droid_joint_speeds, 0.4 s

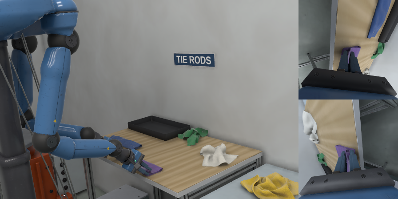R joints -6 -27 100 -9 -29 -77, 401 -200 882, 71 -1 -71, -71 1 -71, 14. L joints -41 -17 93 -39 -47 -29, 412 62 884, 71 0 -71, 71 0 71, 9. Torso joints 845. Base. Camera -456 -1422 1544, 58 78 -22, 79 -61 -9

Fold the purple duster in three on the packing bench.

[0.01, -0.05, 0.11, 0.06, -0.09, -0.06, 0.73, -0.01, -0.05, 0.13, 0.10, -0.09, -0.09, 0.74, 0.000, 0.000, 0.000, 0.000]
